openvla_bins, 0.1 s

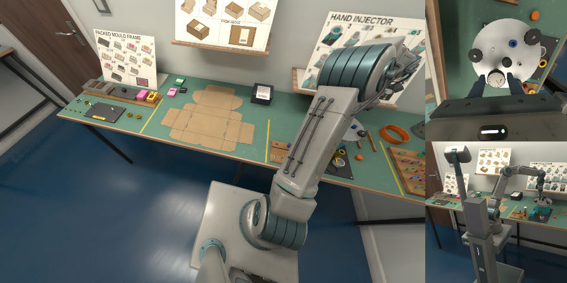R 576 -124 635, -1 53 85, 0 85 -53, 48. Base. Camera 635, 0 -53 -85

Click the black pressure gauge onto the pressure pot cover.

128 127 127 128 128 128 124 128 128 128
